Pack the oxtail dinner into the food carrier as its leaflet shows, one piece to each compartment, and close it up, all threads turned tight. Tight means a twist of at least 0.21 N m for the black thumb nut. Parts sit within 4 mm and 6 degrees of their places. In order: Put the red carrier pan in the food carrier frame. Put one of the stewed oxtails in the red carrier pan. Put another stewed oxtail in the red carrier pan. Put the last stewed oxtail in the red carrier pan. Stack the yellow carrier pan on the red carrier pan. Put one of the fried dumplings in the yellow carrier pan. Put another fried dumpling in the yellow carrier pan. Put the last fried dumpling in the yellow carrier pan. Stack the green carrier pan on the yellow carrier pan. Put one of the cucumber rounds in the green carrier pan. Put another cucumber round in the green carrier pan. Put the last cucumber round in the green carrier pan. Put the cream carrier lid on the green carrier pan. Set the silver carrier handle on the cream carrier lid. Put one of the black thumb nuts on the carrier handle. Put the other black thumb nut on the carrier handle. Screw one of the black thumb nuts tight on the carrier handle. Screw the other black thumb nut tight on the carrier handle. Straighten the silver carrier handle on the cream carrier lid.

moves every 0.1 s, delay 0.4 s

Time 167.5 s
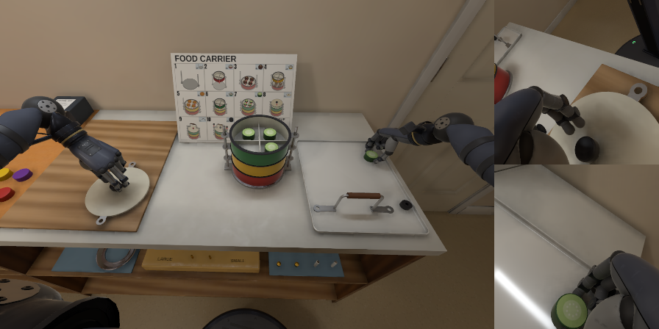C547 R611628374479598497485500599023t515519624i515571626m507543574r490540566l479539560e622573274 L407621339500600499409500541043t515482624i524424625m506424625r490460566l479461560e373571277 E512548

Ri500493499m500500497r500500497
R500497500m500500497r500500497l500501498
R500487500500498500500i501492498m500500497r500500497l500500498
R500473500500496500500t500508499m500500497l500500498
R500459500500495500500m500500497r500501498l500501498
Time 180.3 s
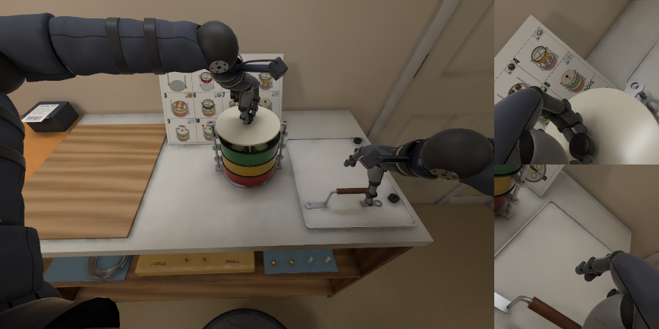C547 R573603328501600500497500600096t515488623i524606624m506606626r490540566l478540560e636554252 L504581365501600501464501407021t515471624i523435625m506435624r489457556l478458551e416528319 E512548

Ri500489500m500488500 L501503500e502493498
Ri500489500m500488500 L500504499e502496499
Rt500504499i500489500m500488500 L500505499e501494498
Rt500509500i500489500m500488500 L500505500e502494498
Rt500510500i500495500m500488500 L500504500e502494498
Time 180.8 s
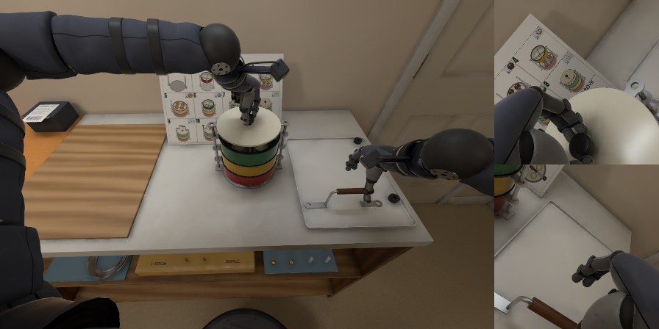C547 R573603328501600500497500600078t515499626i524591626m506595625r490540566l478540560e636554252 L504582365501600501465501406021t515471624i523435625m506435624r489457556l478458551e418526319 E512548

Rt500509500i500495500m500495500 L500502500e501496499
Rt500509500m500496500 Le500499500
Rt500499500
Rt500504499i500496499m500496499r500500499l500500499
Rt500505500i500499500m500499500l500499500
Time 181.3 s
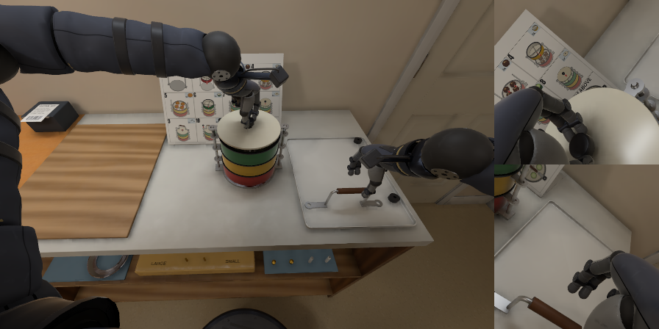C547 R573603328501600500497500600049t515511625i524574626m506575626r490540566l478540560e636554252 L505585365501600500465501406021t515471624i523435625m506435624r489457556l478458551e419523318 E512548

R500507499t500506499i500498499m500499499 L500501500
R500517499t501510498i500497499m500497499r500501498l501500498 L500504500
R500523499500500501500t500502500i500501500m500501500r500500501l501500500 L500507500499500499500
R500522500r500500501 L500508500i499510497m500507498
R501516500 L500505500
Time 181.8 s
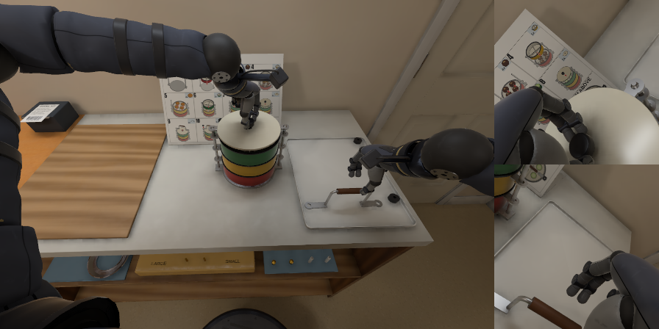C547 R573603328501600500497500600036t515519625i524570625m506570625r490540566l478539559e636554252 L505585365501600501465501406021t515471624i523435625m506435624r489457556l478458551e419523318 E512548

hold
hold
hold
hold
Rt500506500i500496500m500496500 L500500500t501487496i499507498m500505498
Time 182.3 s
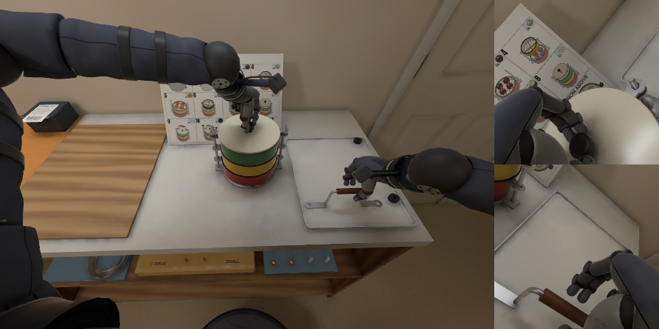C547 R573613328500600500497500600033t515523624i524571625m506571625r490540566l479539559e636559251 L505589365501600500465500406021t515471624i524435625m506435625r489457556l478458551e419525319 E512548

Lt500496499i500502499m500502499
Rt500506500i500495500m500495500 Lt500501500i500499500m500499500
Rt500505500i500495500m500495500 Lt500502500i500498500m500498500
Rt500504500i500495500m500495500 Lt500503500i500497500m500497500
Rt500504500i500495500m500495500 Lt500504500i500496500m500495500
Rt500505500i500495500m500495500 Lt500507500i500493500m500493500r500501502l500500503
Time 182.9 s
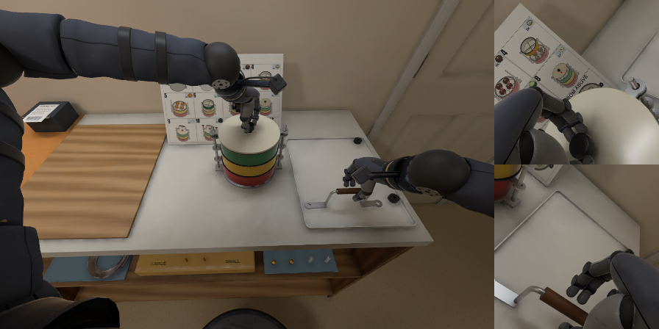C547 R573613328500600500497500600026t515527625i524568625m506568625r490540566l479539559e636559251 L505589365501600500465500406022t515472624i524435625m506435625r489457556l478458551e419525319 E512548

Rt500505500i500495500m500495500 Lm500494500r500502506l501502505
Rt500503498i500499499m500499499 Li500496500r500501504l501502506
Rt500509497i499497499m500497498r500500498l500501498 Lr500502506
Rt501515495i499495498m500495497r500500497l500500497 Lr500501505
Ri499493498r500500497 Lt500501501r501502503l500500502
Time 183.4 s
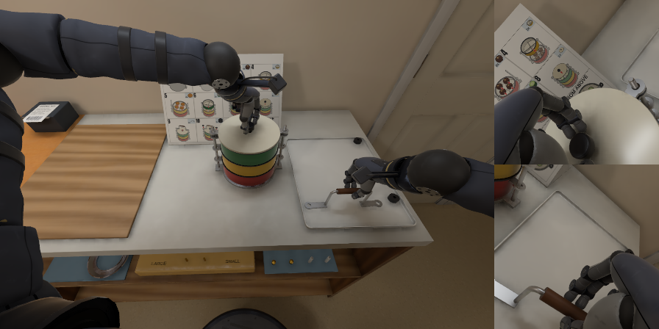C547 R573613328500600500497500600014t515532625i524561626m506561625r490540566l479539559e636559251 L505589365501600500465500406033t515477624i524429625m506428625r489457556l478458552e419525319 E512548

Rm500493497r500500497l501500497 Lr500500502
Ri499492497r500500497
Rr500500497l501501498 Ll501501501
Rr500500497l500500498
hold
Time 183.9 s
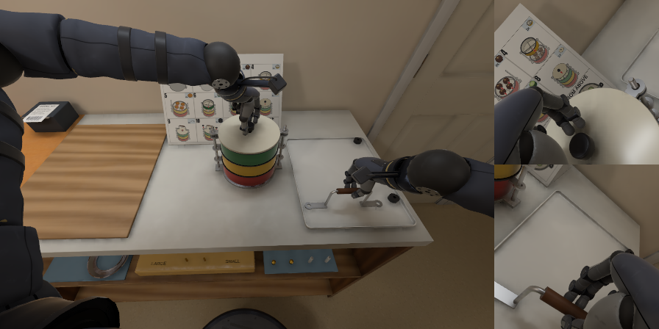C547 R573613328500600500497500600011t515534624i524561625m506561625r490540563l479539557e636559251 L505589365501600500465500406041t514481624i524425625m506425625r490460565l478460558e419525319 E512548

Rt502514495i498494498r500501497l500500498
hold
hold
Ri499493498r499501499l500501499 L500497500
L499487499500501500500
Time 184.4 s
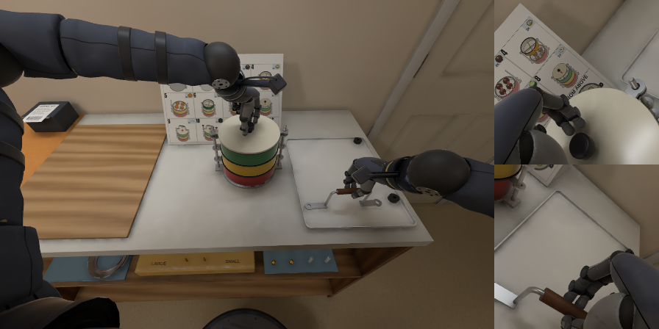C547 R573613328500600500497500600011t515534624i524560625m507561625r490540559l479539553e636559251 L505589365501600500465500406042t514482625i524425625m506425625r490460566l479461560e419525319 E512548

L493477498
Rr500502499l500501499 L476476493500502500500
L460481488e463490474
L451485486500502500500e457494469
L450487485500503500500e455505469
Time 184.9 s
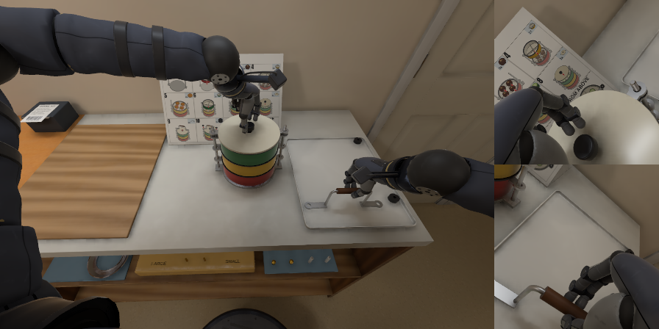C547 R573613327500600500497500600011t516534624i524561625m507561625r490541557l478541551e636559251 L504585365501600500464500407042t514482625i524425625m506425625r490460566l479461560e418524318 E512548

L450489486500503501500e456514469
L451489486499503501500e459518468
L451488486499503501500
L450488486500503500500
L450488486500503501500
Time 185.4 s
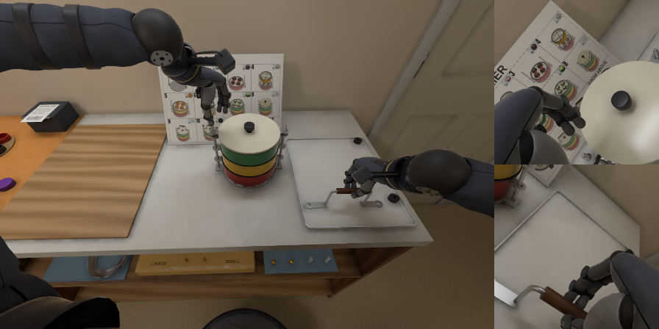C547 R573613328500600500497500600011t516534624i524561625m507561625r490543556l478542551e636559251 L482576359502600500460501408042t514482625i524425625m506425625r490460566l479461560e399522305 E512548

L450489485
L450489486499502501500
R500500500 L450488486499503501500
L450488486500503501500
L451488486500503501500
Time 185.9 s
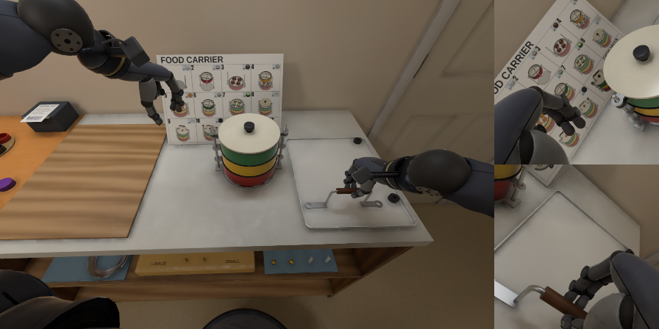C547 R573613328500600500497500600011t516534624i524561625m507561625r490543556l478542551e636559251 L455569351501600501456501410042t514482625i524425625m506425625r490460566l479461560e379534286 E512548

L452488487
L455489488499502501500
L467492491499502501500
L479495495
L490497498
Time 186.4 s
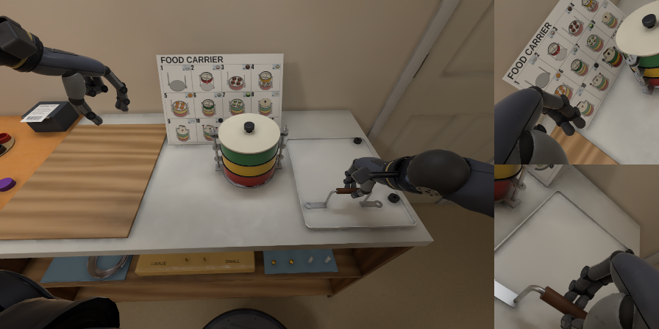C547 R573613328500600500497500600011t516534624i524561625m507561625r490543556l478542551e636559251 L428563343501600501451501413042t514482625i524425625m506425625r490460566l479461560e369551271 E512548

hold
hold
hold
R500487500
R499474500
